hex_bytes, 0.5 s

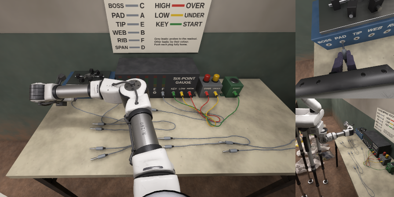R -398 511 540, 0 74 67, 100 0 1, 12. Base. Head 20 44. Camera 1364, 0 69 72, 100 0 0

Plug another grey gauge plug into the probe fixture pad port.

8FE8018E57FF7F8800FED7FC7FD800800800
